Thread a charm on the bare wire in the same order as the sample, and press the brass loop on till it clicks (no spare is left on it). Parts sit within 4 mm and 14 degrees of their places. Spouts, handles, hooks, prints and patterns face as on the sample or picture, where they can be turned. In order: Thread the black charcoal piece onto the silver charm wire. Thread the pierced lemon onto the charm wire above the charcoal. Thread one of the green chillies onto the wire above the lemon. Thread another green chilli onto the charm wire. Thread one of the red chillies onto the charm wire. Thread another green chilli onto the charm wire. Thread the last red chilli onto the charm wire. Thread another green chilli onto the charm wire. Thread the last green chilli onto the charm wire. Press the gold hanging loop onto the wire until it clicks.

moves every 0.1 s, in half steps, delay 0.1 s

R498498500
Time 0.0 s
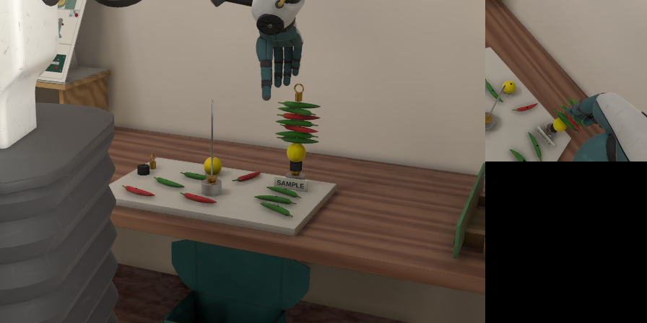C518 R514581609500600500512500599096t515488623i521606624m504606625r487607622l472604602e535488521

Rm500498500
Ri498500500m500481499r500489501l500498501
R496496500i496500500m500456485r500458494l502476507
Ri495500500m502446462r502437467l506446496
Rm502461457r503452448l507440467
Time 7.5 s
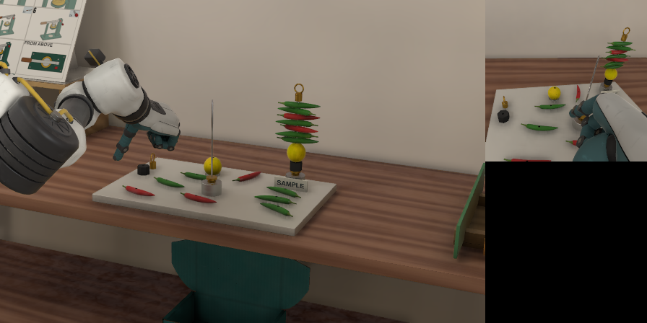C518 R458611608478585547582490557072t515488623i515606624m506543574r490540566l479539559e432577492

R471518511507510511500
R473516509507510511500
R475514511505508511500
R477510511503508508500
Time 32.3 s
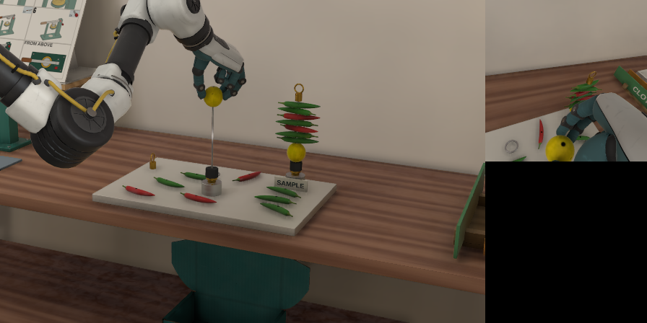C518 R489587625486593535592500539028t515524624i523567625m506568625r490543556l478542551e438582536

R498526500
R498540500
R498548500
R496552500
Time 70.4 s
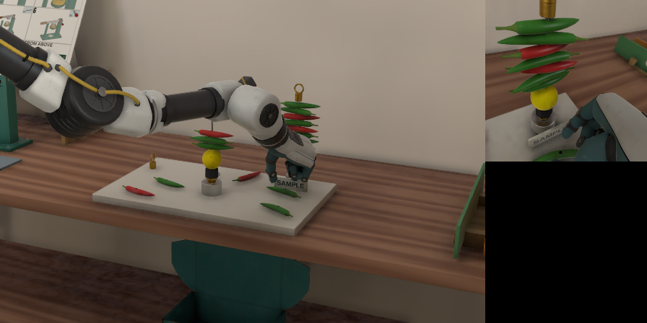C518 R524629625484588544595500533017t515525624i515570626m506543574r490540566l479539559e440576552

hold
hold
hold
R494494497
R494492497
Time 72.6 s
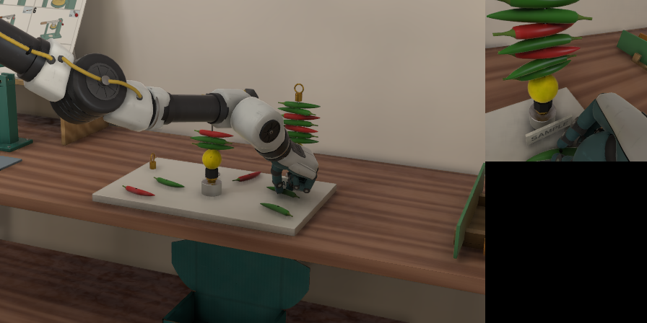C518 R525635625484588545594500533001t515533625i516554626m506543573r490540565l479539559e440572558

Ri502491495m500500497r500500497l501500497
Rt501512496m500500497r500500497
R494494497i502489496m500500497r500500497l501501498
Rm500500497r500500497l500500498
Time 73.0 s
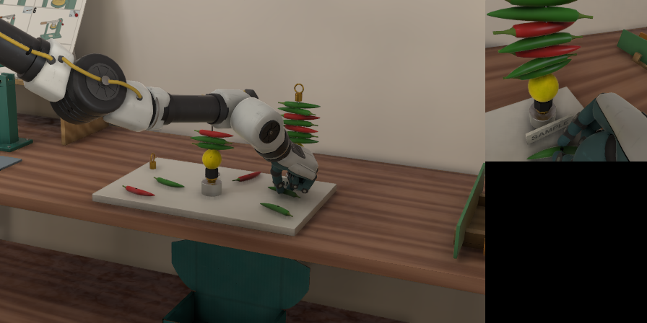C518 R525635625484588545594500533000t515536624i516556625m506544569r491540561l479539555e440572558

hold
Ri501488496m500500497r499501497l500500498
hold
Rm500500497
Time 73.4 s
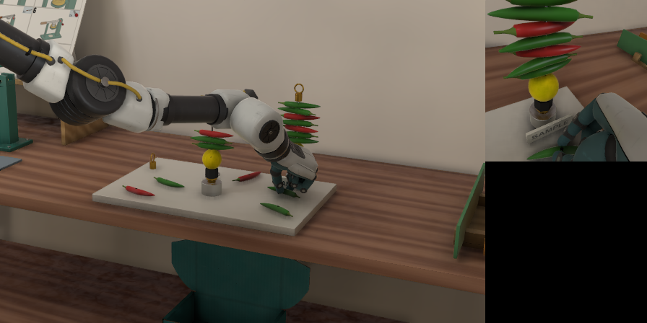C518 R525635625484588545594500533000t515536624i516556626m506544566r490540558l479540553e440572557

Rm500501498r500501499l500501499
hold
hold
R494482495m500500499r500501499l500501499
R491466495500498500500
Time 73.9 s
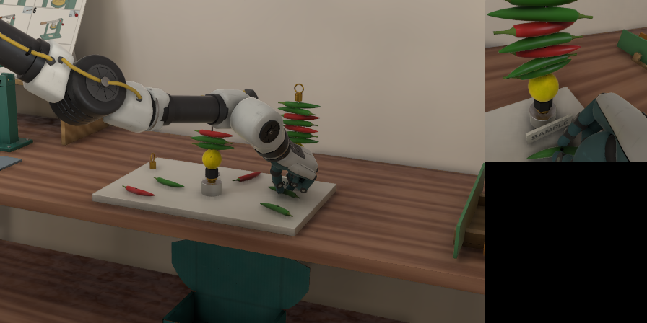C518 R525635625484588545594500533000t515535624i516556626m506545564r490541557l478541552e440572557

R479448490500494500500
R465434486500488500500r499502499
R455418491500480500500
R450406500500476500500
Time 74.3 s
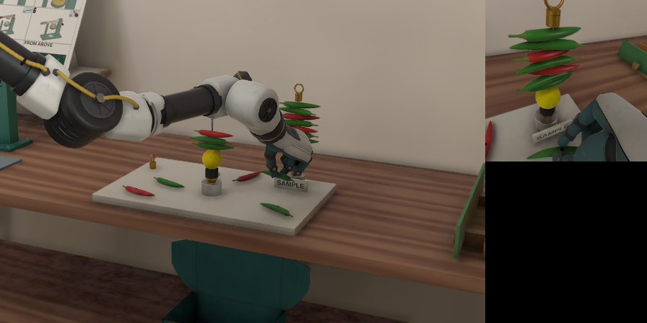C518 R520624623482588543592500539000t515535624i516556626m506545563r490543556l478542551e440578546

R452398517500474500500
R456398529500474500500
R456396535500472502500
R450400533500472502500
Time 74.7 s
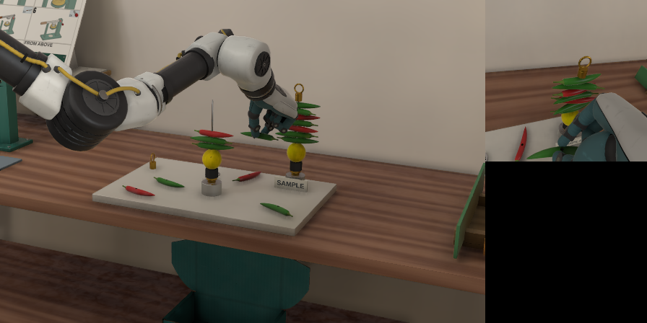C518 R511604627475589539584499555000t515535624i516556626m506545563r489543555l478542551e443576539

R439406521502472500500
R427416506502472500500
R425436486500472500500
R430458474500474502500
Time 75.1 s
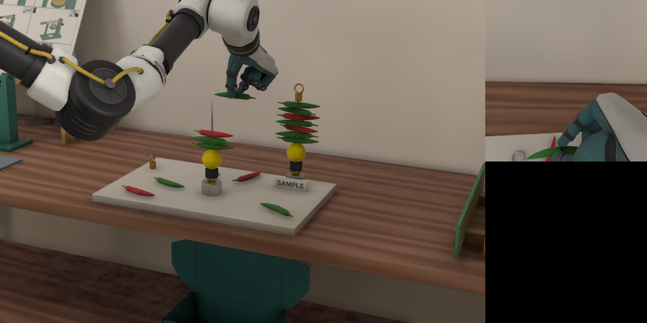C518 R497586630468588534571499570000t515535624i516556626m506545563r489543555l478542551e446572538

R449484474500482502500
R468502482500490502500
R483506492
hold
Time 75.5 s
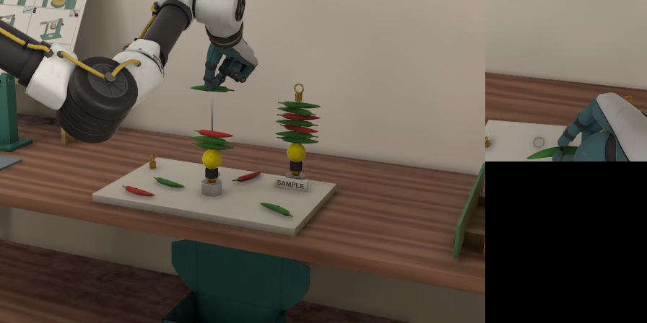C518 R488584625464588529563500578000t515535624i516556626m506545563r489543555l478542551e449569528

R498498500500498500500
hold
hold
hold
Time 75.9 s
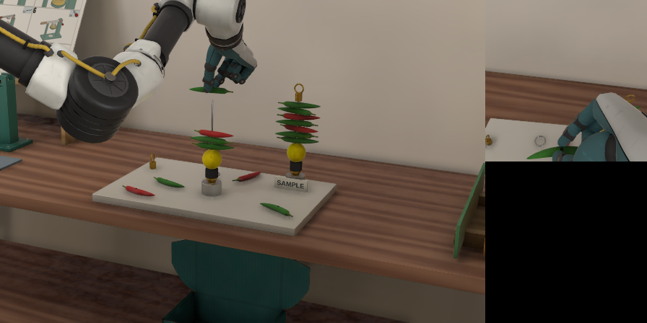C518 R488584625463588529562500579000t515535624i516556626m506545563r489543555l478542551e449569527

R496496500
R496498500500502500500
R498500500500506500500
R498504500500508500500
R496506500500508500500
R496508500500506500500
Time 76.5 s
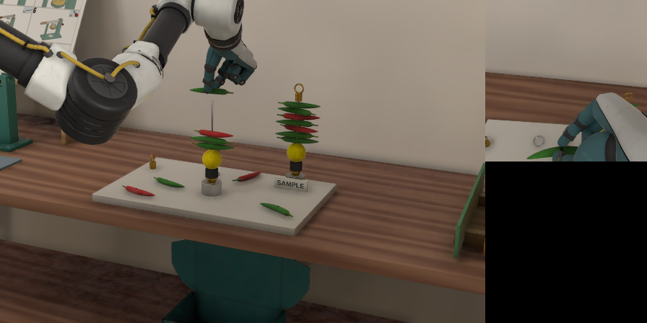C518 R488585625464588530565500576000t515535624i516556626m506545563r489543555l478542551e449569527

R498508500
R498508500
R498508500
R498508500
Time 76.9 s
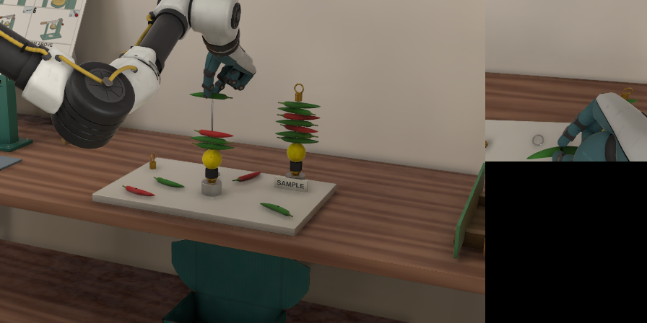C518 R488587625465588531567500575000t515535624i516556626m506545563r489543555l478542551e448571526

R496508498
R496508500
R498504500
hold
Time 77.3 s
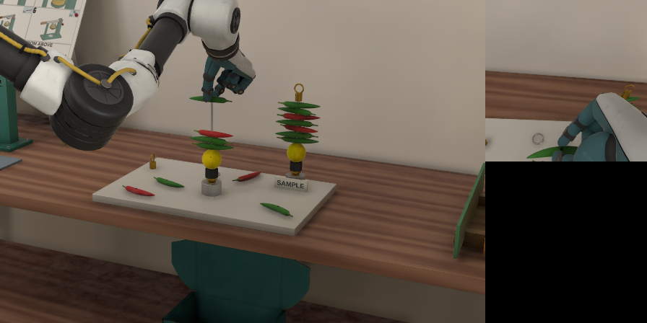C518 R488589625465588531567500575000t515535624i516556626m506545563r489543555l478542551e447571526

hold
hold
R496504500
R496514500
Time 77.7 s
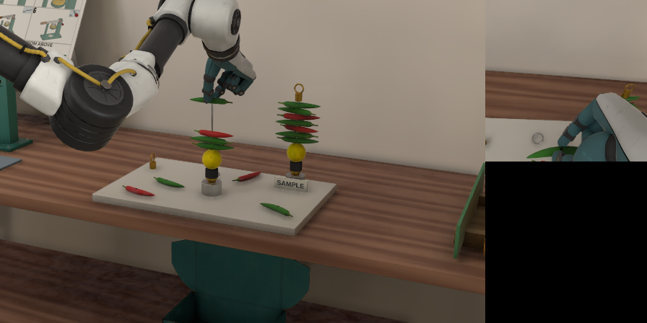C518 R488590625465588531567500575000t515535624i516556626m506545563r489543555l478542551e447571526

R498530500
R498540500
R498546502
R498544500
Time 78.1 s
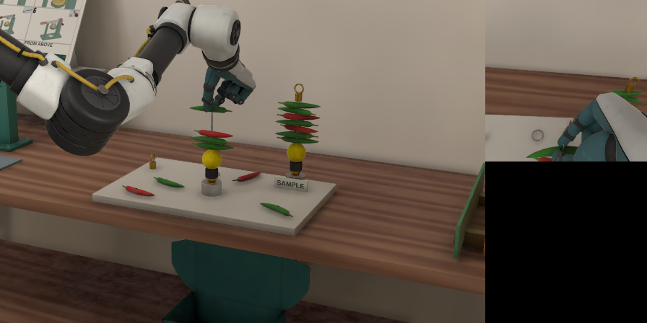C518 R488595625465588531567500575000t516535624i516556626m506545563r489543555l478542551e446574526

R496536500
R498524500
R498512500
hold
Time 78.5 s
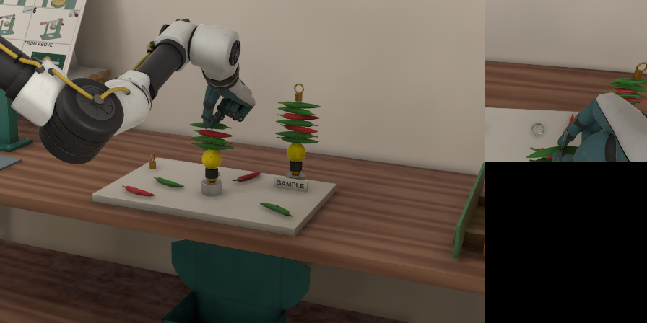C518 R488603625465588531567500575000t516535624i516556626m506545563r489543555l478542551e443577527

hold
hold
Rt500508498i502491497
R496496502t500503499i501497499
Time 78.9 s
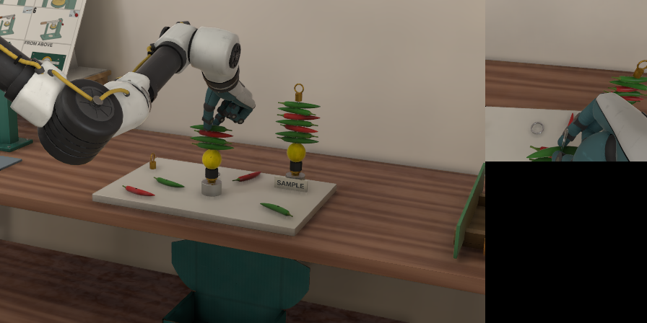C518 R488603625465588531567500575000t516535624i516556626m506545563r489543555l478542551e443577527

Rt500499500i500501500
R498496500t500497500i499503500
Rt500495500i499505500
R498494500500502498500t500488500i499513499m500499505r500498504l500498504
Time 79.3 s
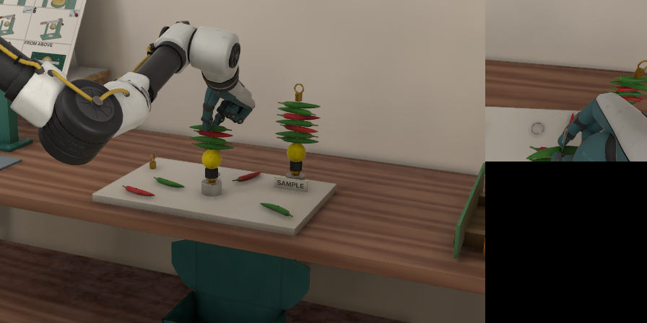C518 R488603625465588531567500575003t515533624i516558626m506545563r489543555l478542551e443577527

R500486498t500492500i499510500m500499504l500499503
R505478492498504498500t500496500m500499508r500498507l501498506
R512466481496512498500i500501500m500500505r500500504l501500503
R515462472494522495500m500501504r500500504l500500503
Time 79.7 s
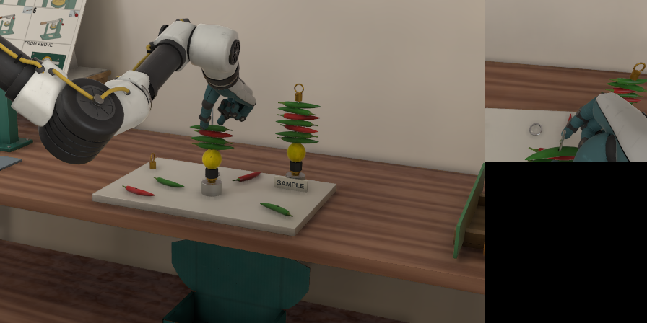C518 R489601625466589531568500573017t515524624i515569626m506543568r490541560l478540555e444576526

R504470464493528493500m500500502l500500502
R486482462491530491500m500500502r500500502l501499503
R458500465491526493500m500500502r500500502l501500501
R435516473494522495500l501500501
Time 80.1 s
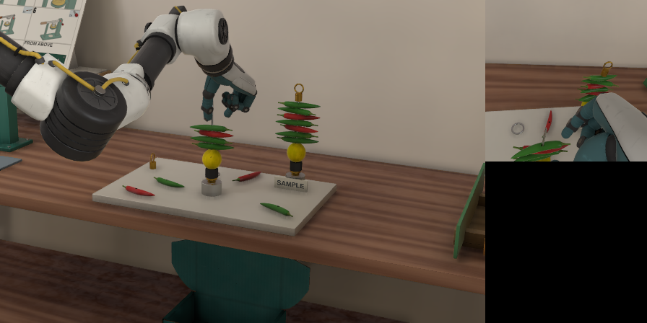C518 R491596618476592532580500560017t515524624i515569625m506543572r490541564l478539559e446572517

R419538487496514498500m500500501r500499501
R413554500
R414564510
R418568517500496500500
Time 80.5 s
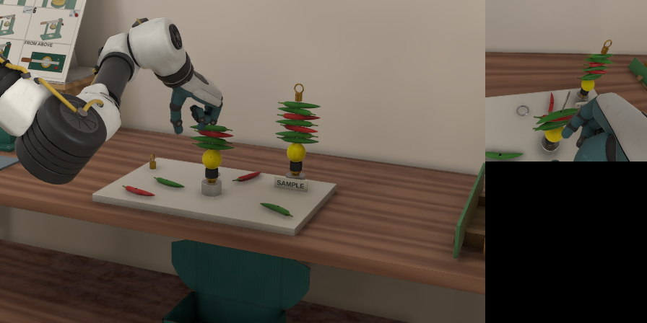C518 R476603614482593532586499550017t515524624i515569625m506543574r490540566l479539560e437581512

R419570521500494502500
R421570523500494502500
R431564522502494500500
R441558520502494500500
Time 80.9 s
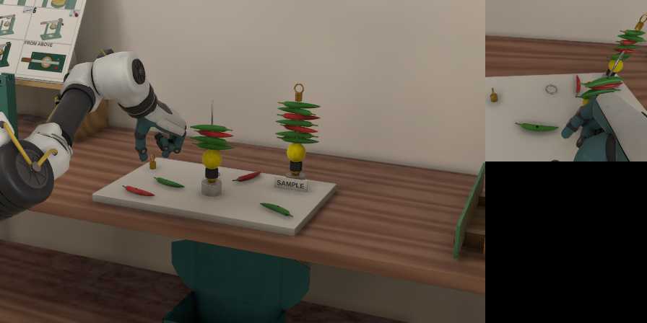C518 R459618618480593531585500553017t515524624i515569625m506543574r490540566l479539560e416598519

R460544512
R479530506
R492514503
R496504502
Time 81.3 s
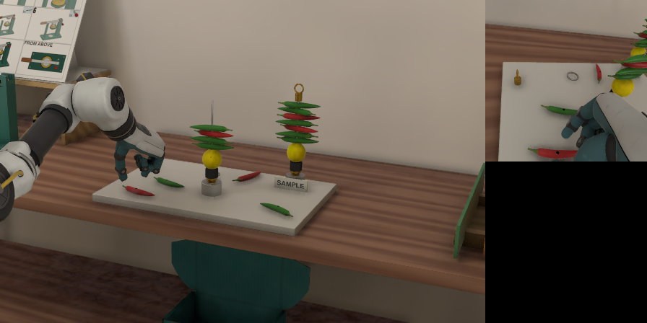C518 R450628621479593531583500555017t515524624i515569625m506543574r490540566l479539560e403604522

hold
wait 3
R500498502
R502498504
hold
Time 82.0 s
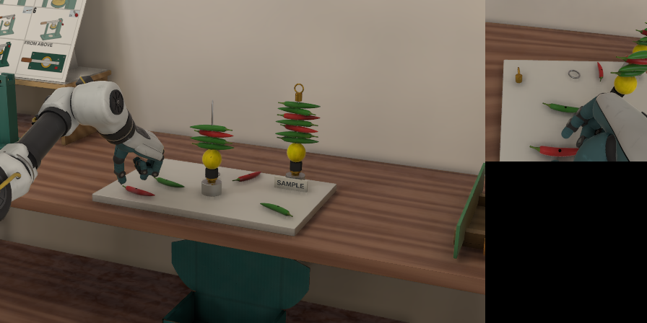C518 R450629621479593532583500555017t515524624i515569625m506543574r490540566l479539560e403604523

hold
R498498500
hold
R500500500
R502506502
R502512502
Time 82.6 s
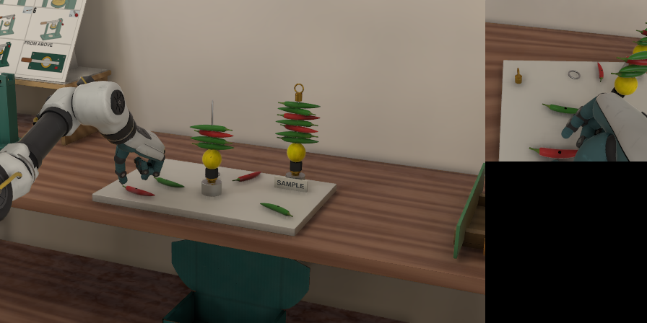C518 R451629621479593532583500555017t515524624i515569625m506543574r490540566l479539560e403604523

R502518502500502500500
R502520502t500505500i500495500
R500518502
R498512500t500505500i500495500
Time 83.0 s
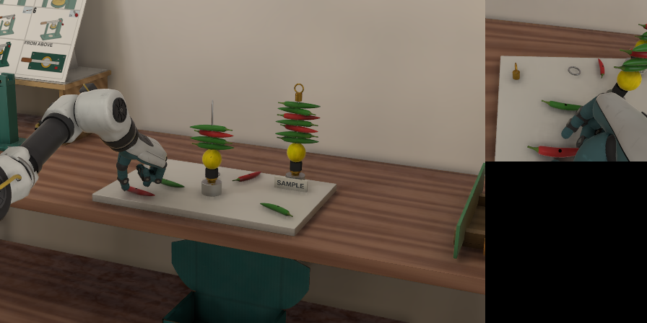C518 R452633621479593532584500555016t515525624i515568625m506543574r490540566l479539560e402604523

R498504500t499504500i500495500
Rt499504500i500495500
Rt499505500i500494500
Rt500505500i500494500
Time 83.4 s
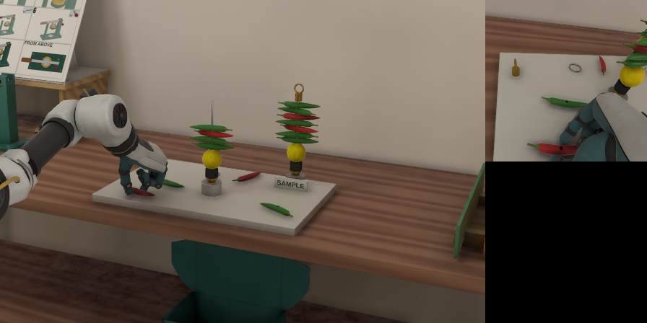C518 R452635621480593532584500555006t515531625i515562626m506543574r490540566l479539560e402604523

Rt501505500i501494500
Rt500502499i500497499
Rt501506498i501493498m500500499r500500499l500500499
Rt501511496i502490496m500500497r500500497l500500497
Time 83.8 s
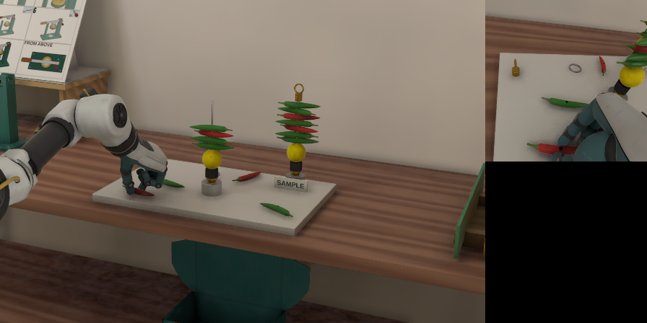C518 R452635622480593532584500555002t515534625i516558626m506543574r490540566l479539560e402604523

Rt501512496i502489496
Rt501512496i502488495m500500497r500500497l501501497
Ri502488496m500500497r500500497
Rm500500497l501501498
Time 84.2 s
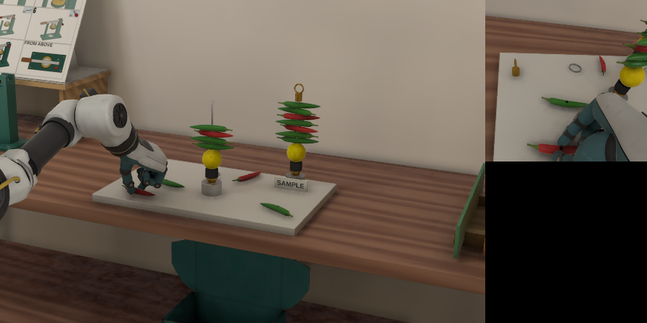C518 R452635622480593532584500555000t515536624i516557625m506543571r490540563l479540556e402604523

R498492500m500500497r500500497l500500498
R500480500
R506460501500496500500m500500497r500501497l500500498
R516436500498492500500
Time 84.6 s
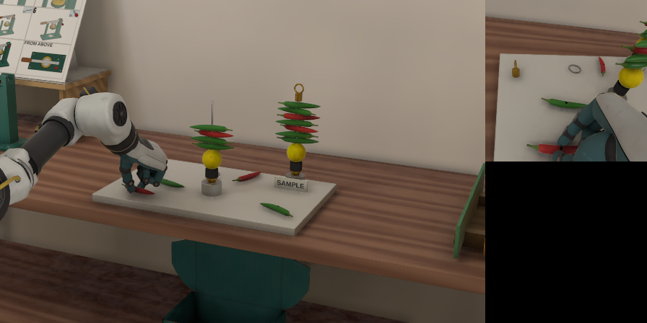C518 R452634621479593532584500554000t515536624i516557626m507544567r490540560l479540554e402604523

R530416499498490498500m500500497r500501498l500501498
R540404500500486498500
R544400499500484500500
R548394499498482500500m500501499r500501499l500501499
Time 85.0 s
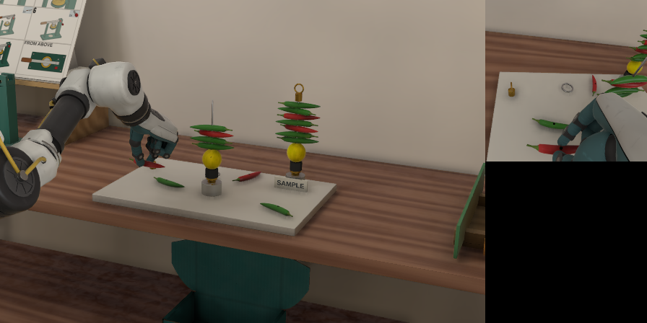C518 R457619621478593530580499560000t515536624i516557626m507544564r490541557l478541552e416599522

R548398501498482500500
R550396504500482500500
R552402506500482500500r499501499
R561410509500480500500
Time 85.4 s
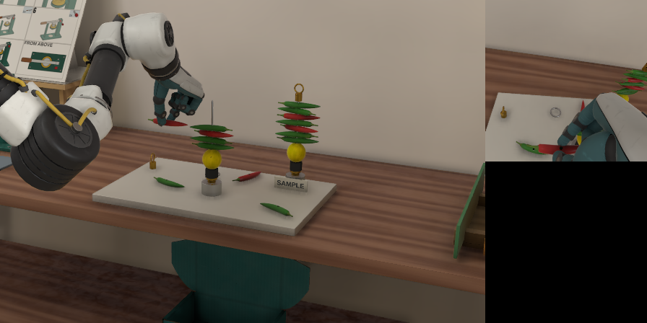C518 R468597621475593526571500570000t515536624i516557626m507545563r490542556l478542551e438582520

R569430514500478500500
R574456518502478500500
R562484517502482502500
R541504511502488500500
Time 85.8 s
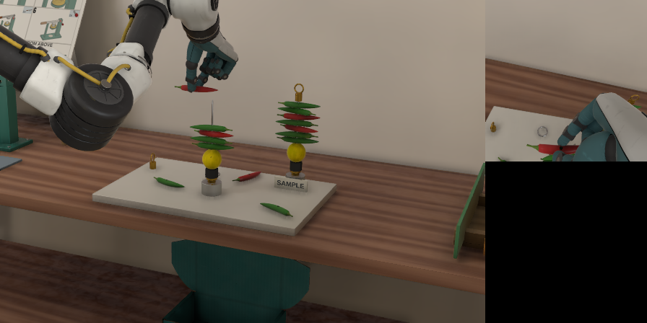C518 R482583624471593522560500580000t515536624i516557626m507545563r489543556l478542551e448571528

R517510506
R504504500
hold
hold
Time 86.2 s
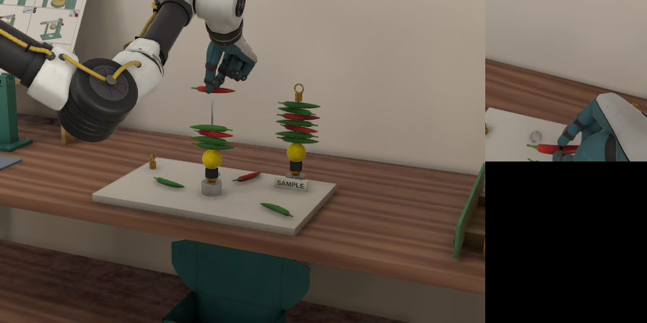C518 R489585626469593521555500584000t515536624i516557626m507545563r489543556l478542551e448570533

hold
hold
hold
R496496500
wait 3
R496500500
R496502498500502500500
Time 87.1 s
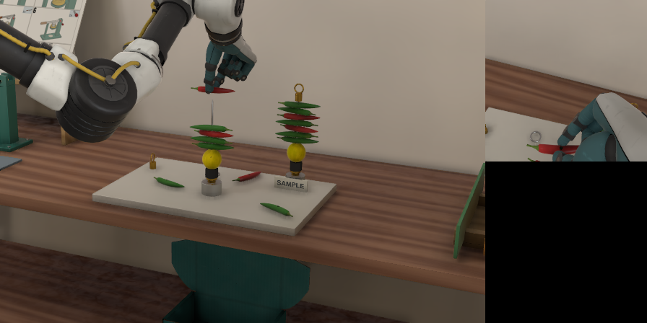C518 R488585625469593521555500583000t515536624i516557626m507545563r489543556l478542551e448570533

R496506498500504500500
R496506498
R496508500500502500500t502511497r500501500
R498508500
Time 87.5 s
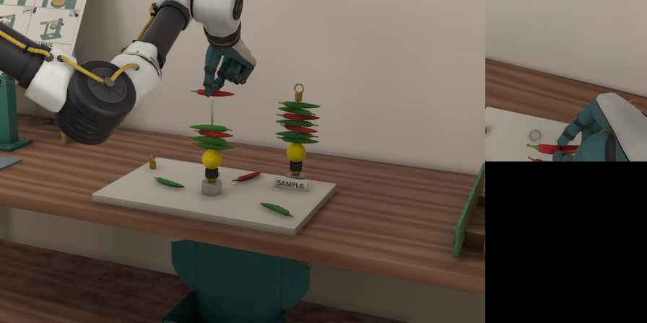C518 R488586625470593521557500582000t515536624i516557626m507545563r489543556l478542551e448571532

R498508500
R496508500
R496508500
R498508500
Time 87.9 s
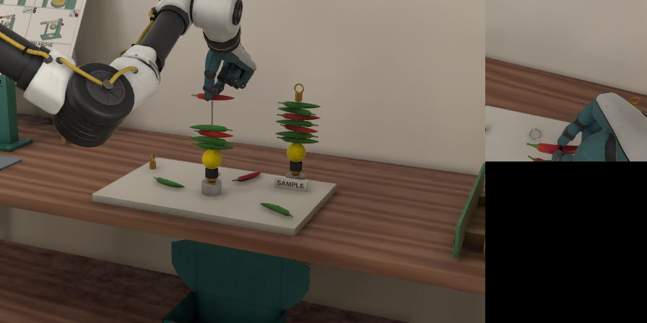C518 R488589625470593522557500582000t516536624i516556626m507545563r490543556l478542551e447572531

R498504500
hold
hold
R496508500
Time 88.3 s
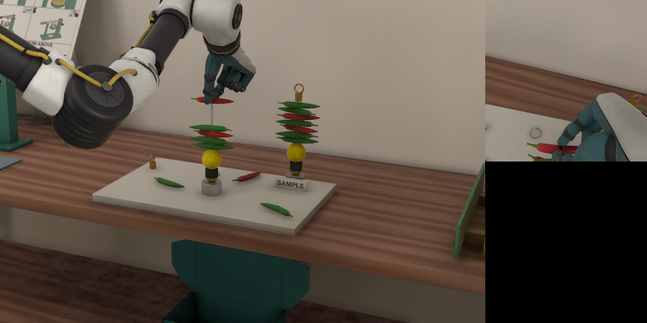C518 R488590625469593522557500582000t516536624i516556626m507545563r490543556l478542551e447572531

R496520500
R498534500
R498542500
R498540500
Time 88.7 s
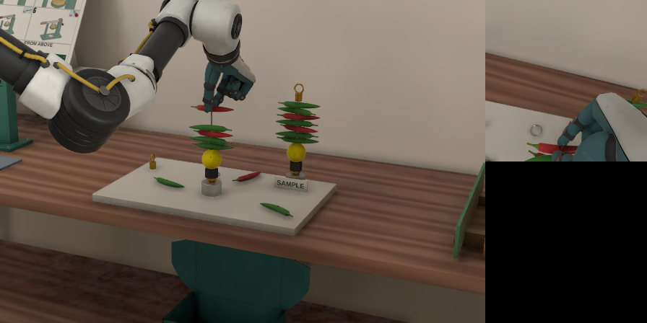C518 R488595625470593522557500582000t516536624i516556626m507545563r490543556l478542551e445574531

R496530500
hold
R498502500
hold
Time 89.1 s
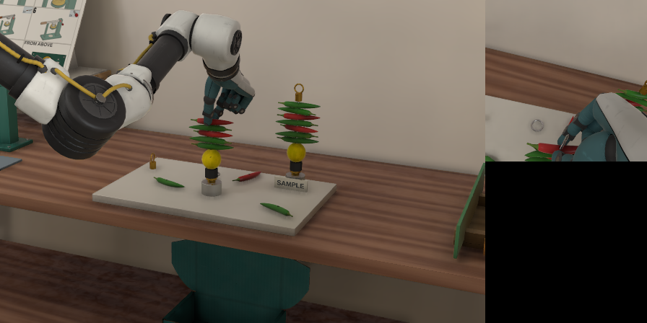C518 R488600625469593522557500582000t516536624i517556626m507545563r490543556l478542551e444576531

hold
Rt500508498i501491497
R498496500t500503499i500497499
Rt500499500i500501500
Rt500497500i500503500
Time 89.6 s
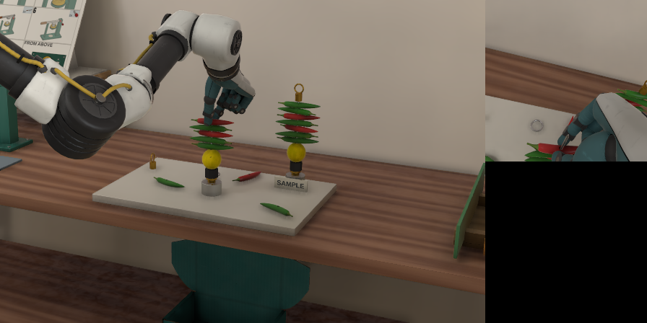C518 R488600625470593522557500582001t516535624i516557626m507545563r490543556l478542551e444576531

Rt501495500i500505500
R498494500t500489499i499513499m500500502r500498504l501498503
R500488496t500492500i499510500m500499507r500499503l500499503
R507478493500502500500t499496500i499506500m500499505r500498506l501498505
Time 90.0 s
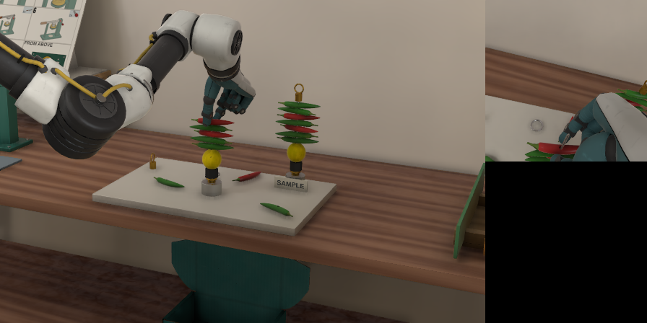C518 R488601625469593521557500582010t516529624i516563626m507545563r490542557l478541551e444576531

R524470485500508500500m500500506r500500504
R541466476502514502500m500500505r500500504l500500502
R556480468504520502500i500499500r500500502l500500502
R563502463504526502500r500500502
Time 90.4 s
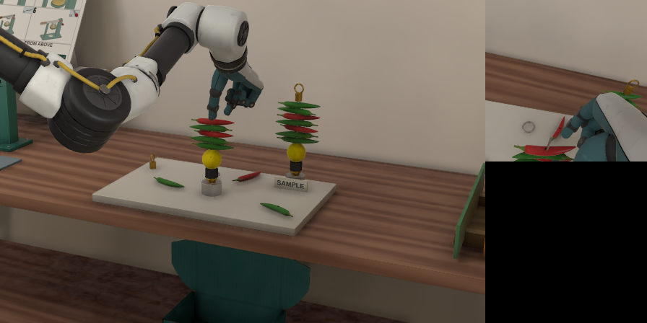C518 R494596622470593523561500579017t515525624i515569626m507544572r490541563l478540556e447572529

R561536463504530504500m499500501r500500502
R555558462504532504500l501500502
R545574459504532502500m500500501r500499501
R539578454504530502500
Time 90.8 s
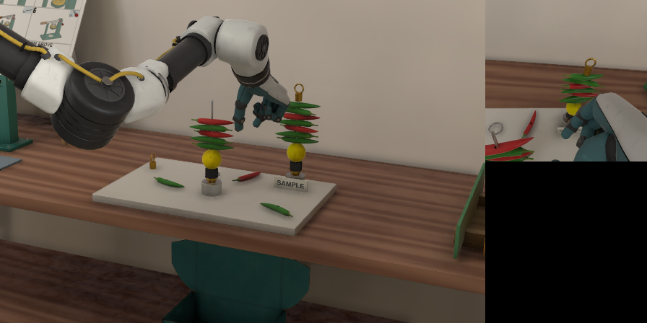C518 R507602615473591532576500565017t515525624i515569626m506543574r490541565l478539558e448570524

R534578449506528503500r500499501
R530574447506528503500
R525566453504524500500
R518558462502520500500
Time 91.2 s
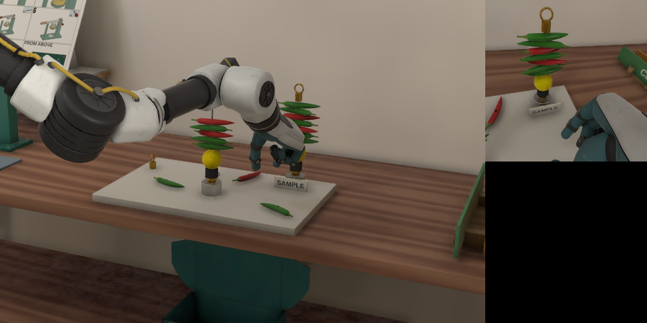C518 R515619605478589540588500548017t515525624i515569626m506543574r490540566l479539560e445574518

R511542475502512500500
R503526488500506500500
R498510498
hold
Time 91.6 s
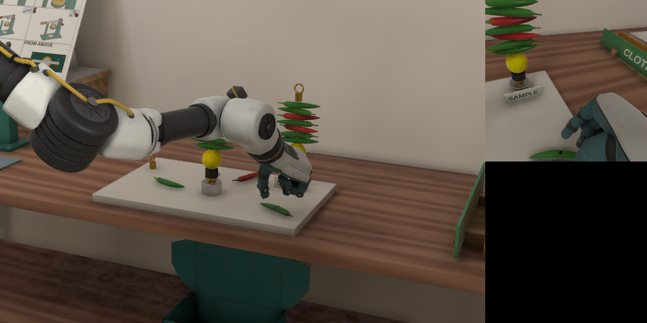C518 R519629600482588543592500539017t515525624i515569626m506543574r490540566l479539560e443576517

R498496500
hold
hold
R500500502
R502506502500502500500
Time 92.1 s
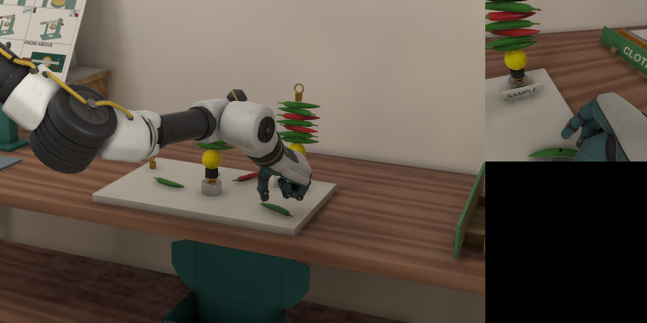C518 R519630600482588543592500538017t515525624i515569626m506543574r490540566l479539560e442577518

R504514502
R502520502500502498500t500505500i500495500
R500520502
R498514500t500505500i500494500
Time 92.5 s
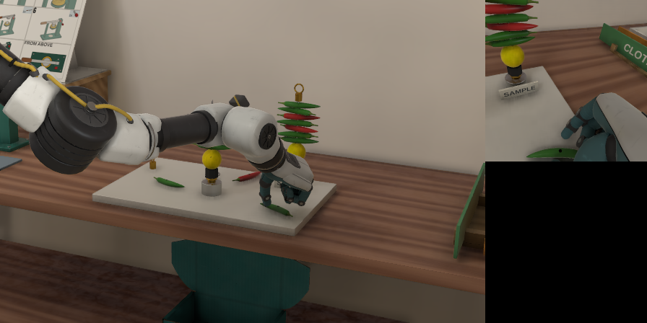C518 R520633600482588543593500537015t515526624i515568626m506543574r490540566l479539560e441578521

Rt500504500i500494500
Rt500504500i501494500
Rt500504500i501494500
Rt500504500i501494500
